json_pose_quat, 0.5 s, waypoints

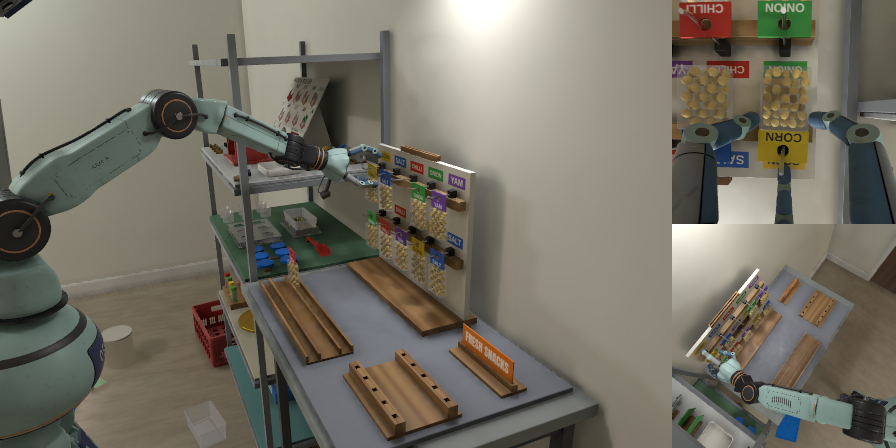R 842 211 309, 93 -4 -37, 22 87 45, 76, tips 0 -39 146, 34 20 147, -51 30 147. Base. Camera 224 -1073 636, 35 88 -31, 93 -38 -4
{"arm": {"position": [0.842, 0.211, 0.309], "rotation": [0.545, 0.226, 0.797, 0.128], "gripper": 0.076, "thumb": [0.000, -0.039, 0.146], "index": [0.034, 0.020, 0.147], "middle": [-0.051, 0.030, 0.147]}, "base": [0.000, 0.000, 0.000]}

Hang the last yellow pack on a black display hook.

{"arm": {"gripper": 0.059, "thumb": [0.000, -0.033, 0.147], "index": [0.028, 0.014, 0.146]}}
